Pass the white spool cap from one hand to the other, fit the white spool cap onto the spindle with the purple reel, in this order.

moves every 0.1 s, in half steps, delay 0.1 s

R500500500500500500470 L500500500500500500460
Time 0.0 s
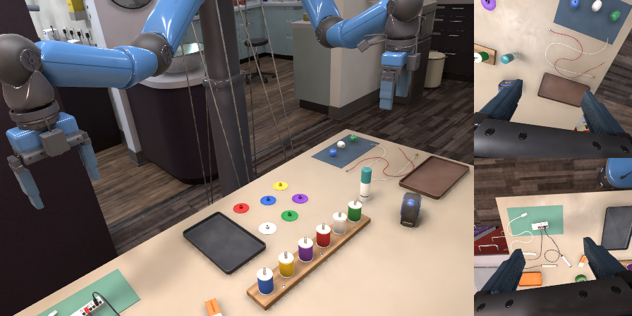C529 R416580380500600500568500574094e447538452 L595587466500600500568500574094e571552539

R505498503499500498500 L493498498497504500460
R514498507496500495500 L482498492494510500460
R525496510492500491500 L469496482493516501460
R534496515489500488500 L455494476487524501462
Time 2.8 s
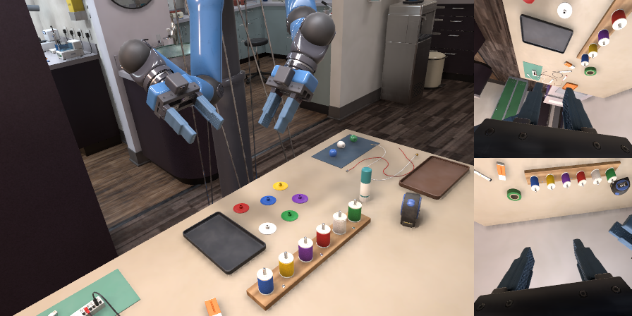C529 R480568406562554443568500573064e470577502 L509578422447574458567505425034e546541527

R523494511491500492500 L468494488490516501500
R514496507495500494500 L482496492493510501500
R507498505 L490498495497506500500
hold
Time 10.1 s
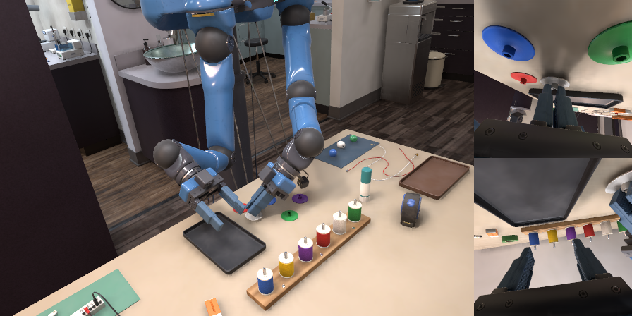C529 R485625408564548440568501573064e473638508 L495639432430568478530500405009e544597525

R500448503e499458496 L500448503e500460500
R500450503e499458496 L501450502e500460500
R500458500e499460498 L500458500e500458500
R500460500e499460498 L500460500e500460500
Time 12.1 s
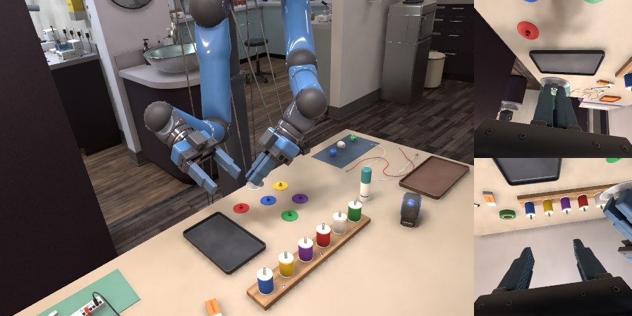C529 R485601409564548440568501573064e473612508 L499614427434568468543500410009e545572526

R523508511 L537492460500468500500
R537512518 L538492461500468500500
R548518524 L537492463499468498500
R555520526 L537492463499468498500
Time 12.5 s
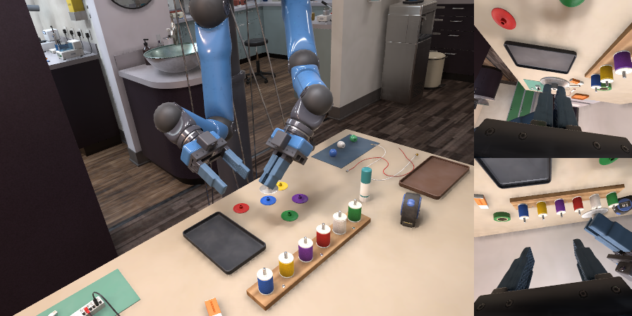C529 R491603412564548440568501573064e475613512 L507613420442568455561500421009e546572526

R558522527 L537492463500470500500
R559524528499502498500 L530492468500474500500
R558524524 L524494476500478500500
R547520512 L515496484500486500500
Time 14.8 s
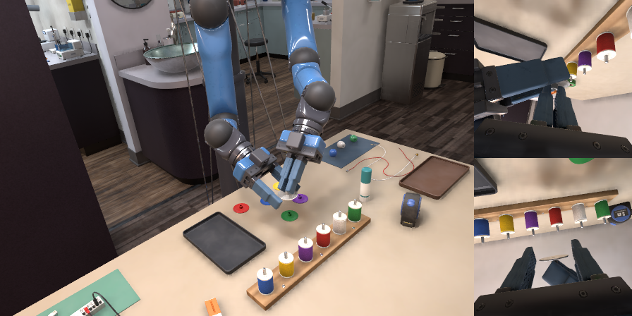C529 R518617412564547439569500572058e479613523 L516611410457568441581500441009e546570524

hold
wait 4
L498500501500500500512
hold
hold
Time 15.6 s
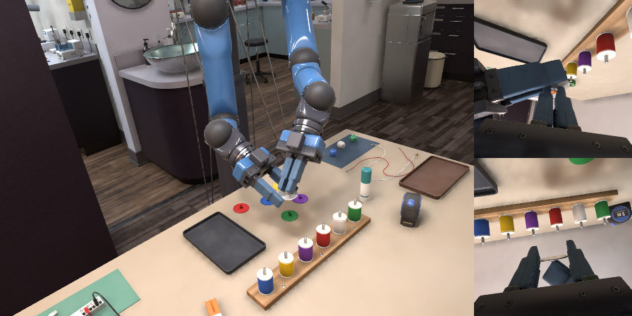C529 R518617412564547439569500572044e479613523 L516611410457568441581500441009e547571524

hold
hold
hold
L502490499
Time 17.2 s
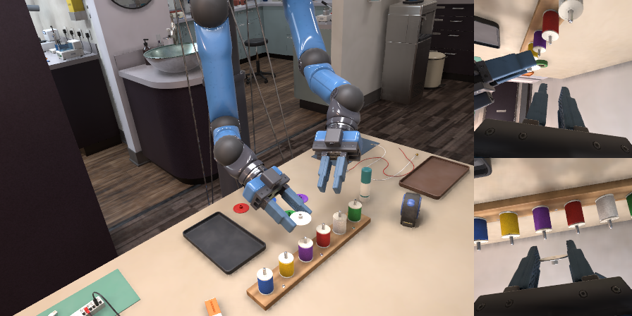C529 R523623394561547436572500569044e480613510 L538606400465553423587488452021e555572525

R504524483 L498498501
R500516500
hold
hold
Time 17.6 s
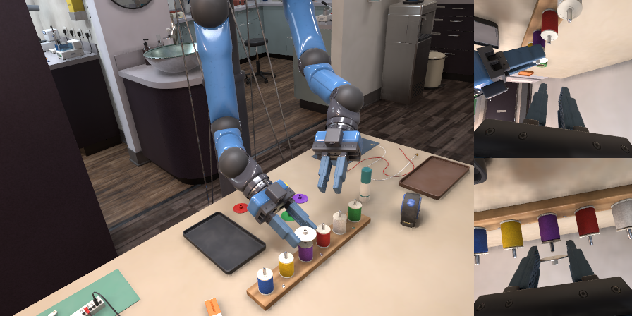C529 R524628390560547435574500568044e480612507 L537606400465553423587487452021e555572525

R500500500
hold
R500502500
R500502500
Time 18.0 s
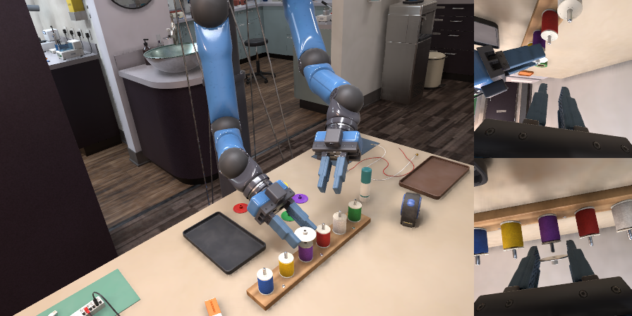C529 R524628390560547435574500568044e480612507 L537606400465553423587487452021e555572525

R500502500
R500504500
R500506500
R500506500
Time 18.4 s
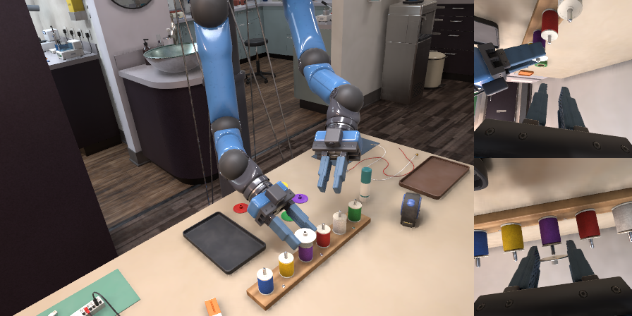C529 R524629390560547435574500567044e480612507 L537606400465553423587487452021e555572525

R498506501
R498506501
R501508502
R500512500
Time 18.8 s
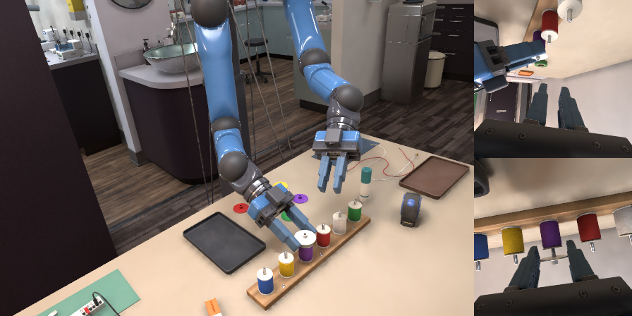C529 R524630390560547435574500568044e480612507 L537606400465553423587487452021e555572525

R498514501
R498512501
R498514501
R498516501
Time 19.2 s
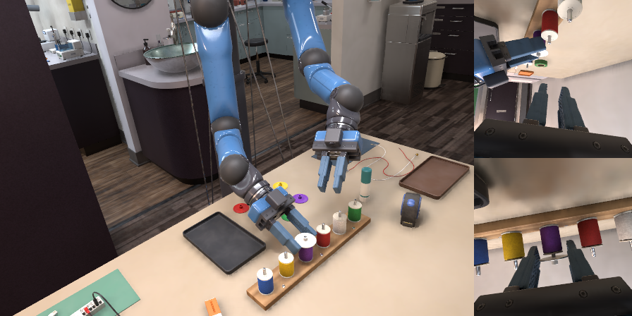C529 R524632390560546435574500568044e480612507 L537606400465553423587487452021e555572525

R498518501501500502500
R498518501
R498512501
hold
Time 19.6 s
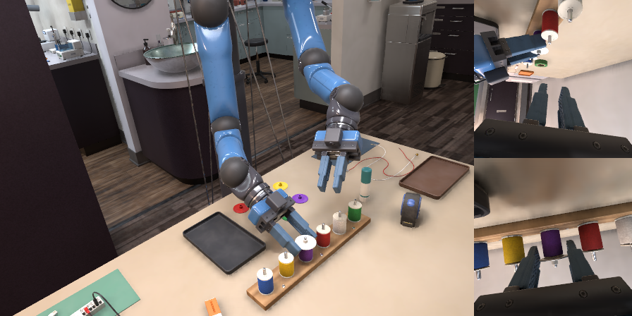C529 R524633390560546434574500568044e480612507 L537606400465553423587487452021e555572525

R498514501
hold
hold
R498506501
R498498501
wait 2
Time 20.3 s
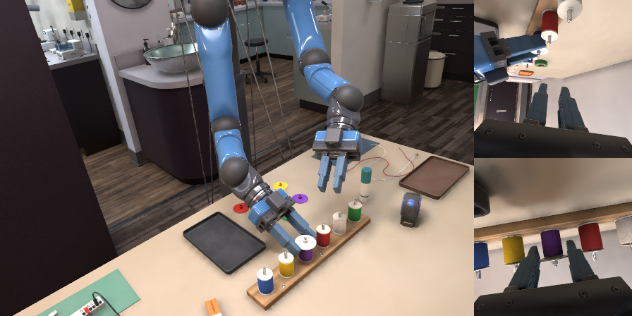C529 R524633390560547435574500568044e480612507 L537606400465553423587487452021e555572525

hold
hold
R500500500500500500510
R500500500500500500508
hold
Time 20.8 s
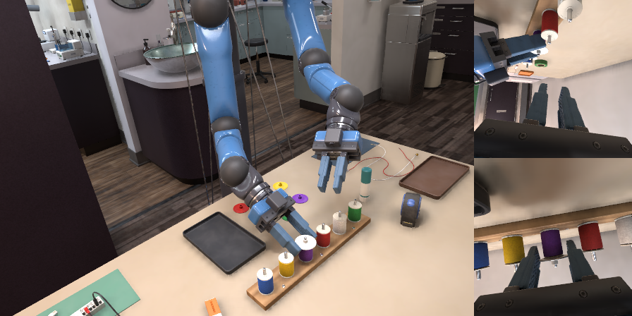C529 R524633390560547435574500568044e480612507 L537606400465553423587487452021e555572525

hold
R498494501
R498474501
R491452502
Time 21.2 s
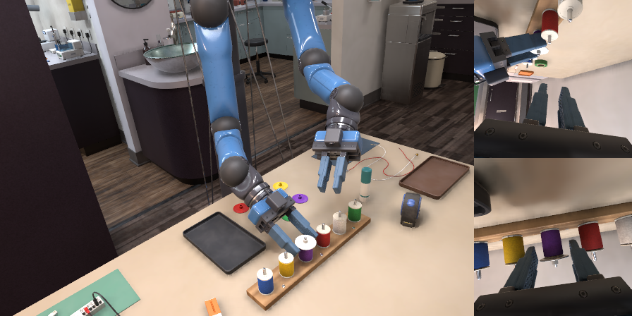C529 R524632390560547435574500568052e480612507 L537606400465553423587487452021e555572525

R470442505
R451446508
R455462510
R471478507
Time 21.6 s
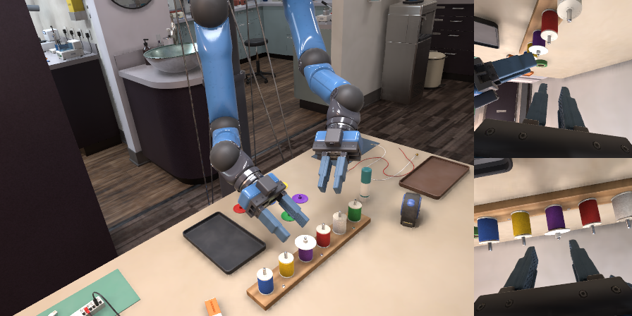C529 R518622391560547435574500568052e479612507 L538606400465553423587487452021e555572525

R486490502
hold
hold
hold
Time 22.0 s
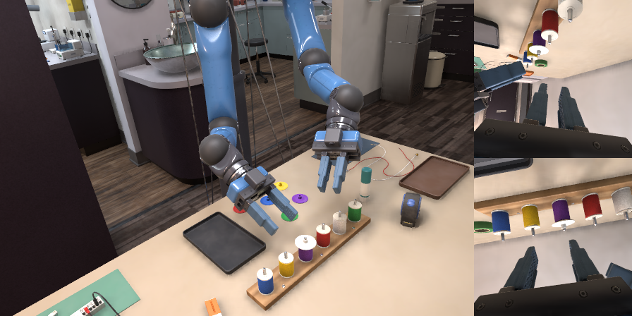C529 R513619392560547435574500568052e479612507 L537606400465553423587487452021e555572525

hold
hold
hold
hold
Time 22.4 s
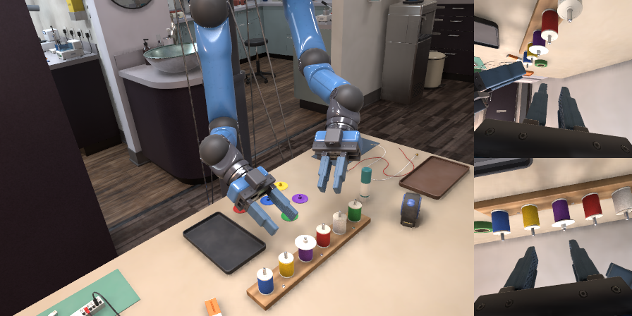C529 R514619392560547435574500568052e479612507 L537606400465553423587487452021e555572525

hold
hold
hold
hold
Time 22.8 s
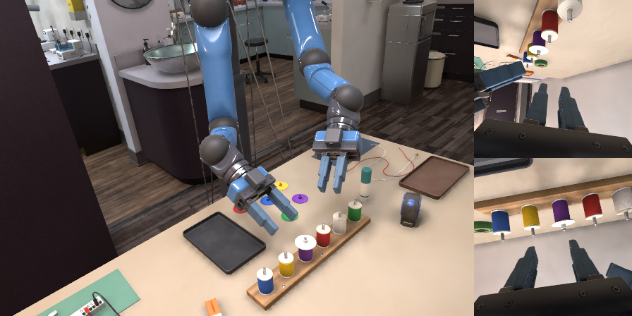C529 R514619392560547435574500568052e479612507 L537606400465553423587487452021e555572525

done
